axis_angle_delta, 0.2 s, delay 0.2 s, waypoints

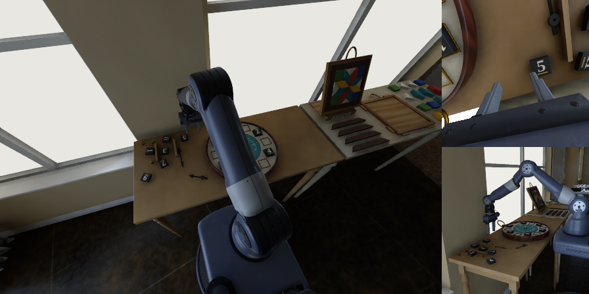R 627 92 63, 0 0 -100, 4 100 0, 54. Base. Camera 10 131 734, 56 -18 -81, -30 -95 0

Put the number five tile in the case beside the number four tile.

position: 1.0 5.5 -1.6; rotation: 0.58 -0.15 -0.80 0.7
base: 0.0 0.0 0.0
